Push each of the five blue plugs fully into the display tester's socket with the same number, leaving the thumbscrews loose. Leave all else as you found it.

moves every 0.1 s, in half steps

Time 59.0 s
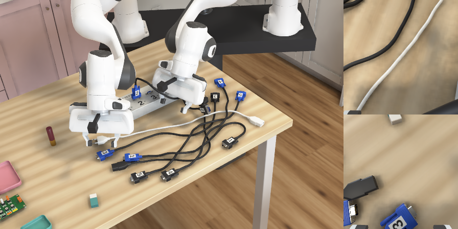C539 R431751527493587451401499512066e422692668 L485752573466585460423500564080e564677684

L452476501477522521500
L470462510477524521500
L487452518479524522500
L493454525483524522500
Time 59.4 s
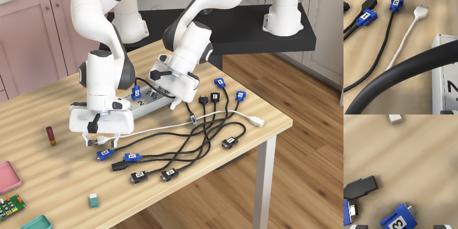C539 R431751527493587451401499512066e422692668 L477745575446571454435500576080e569675681

L498458523487520518500
L499468519491514514500
L498480512495508507500
R500500500
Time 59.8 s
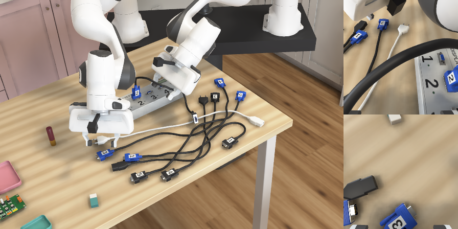C539 R431751527493587451401499512066e422692668 L477739579436562455443500582080e578670678

L498498499499502502500
hold
hold
L500498500
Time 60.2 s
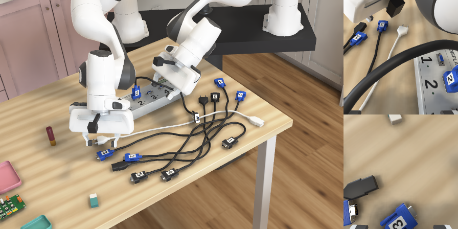C539 R431751527493587451401499512066e422692668 L477739579435561455444500583080e578671677

R500500500
L505500491
L516498480
L526498471
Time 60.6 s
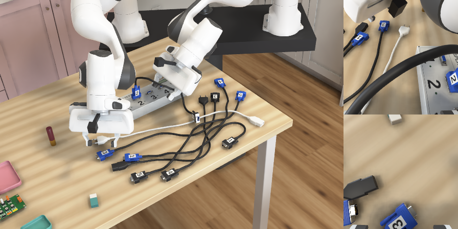C539 R431751527493587451401499512066e422692668 L479739577435561456444500583080e579671676

L527496469
L517498478
L509500488
L501498498
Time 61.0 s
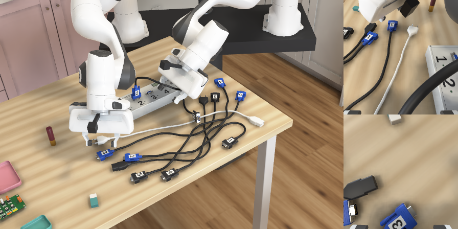C539 R431751527493587451401499512066e422692668 L483738572435561456444500583080e582673675

hold
hold
L515500512
L531498525
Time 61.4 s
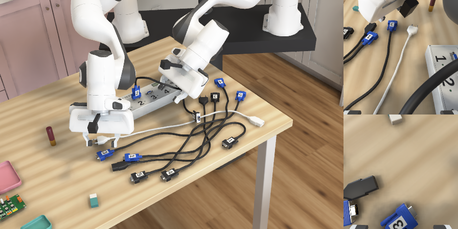C539 R431751527493587451401499512066e422692668 L484738574435561456444500583080e583671675

L549494534
L558490543
L565478548
L563466547
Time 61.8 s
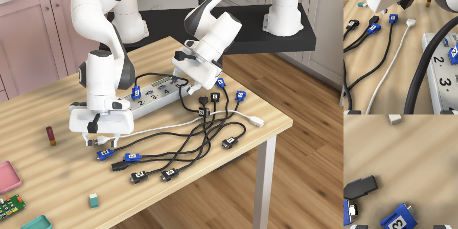C539 R431751527493587451401499512066e422692668 L496735583435561455443500582080e596660675

L557458543
L551456536
L537462527
L523474517
